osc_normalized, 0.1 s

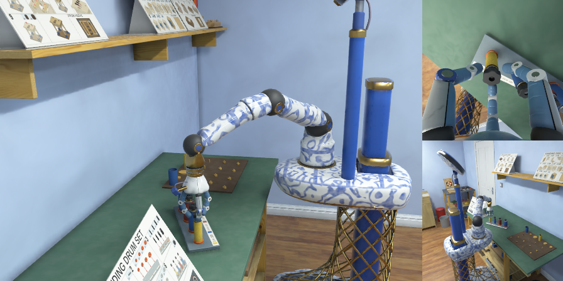R 449 472 121, 0 0 -100, 48 -88 0, 40, tips 0 -28 146, 24 14 146, -25 14 147. Base. Camera 43 1728 772, 26 -93 -28, -97 -26 -3

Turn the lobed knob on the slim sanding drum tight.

[-0.001, 0.000, 0.003, 0.000, -0.001, 0.346, 0.43, 0.000, 0.000, 0.000, 0.000, 0.000, 0.000, 0.000, 0.000, 0.000, 0.000, 0.000, 0.000]
